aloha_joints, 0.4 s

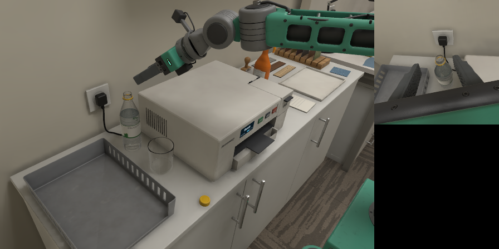R joints -21 19 6 77 2 25 1, 743 249 297, 75 25 -61, 32 -95 0, 62. Torso joints 376. Camera 164 698 652, 55 -59 -59, -72 -70 4
[-0.364, 0.330, 0.107, 1.348, 0.033, 0.441, 0.011, 0.57, 0.376]

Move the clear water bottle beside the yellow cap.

[-0.371, 0.459, 0.109, 1.242, 0.062, 0.407, 0.022, 0.57, 0.376]
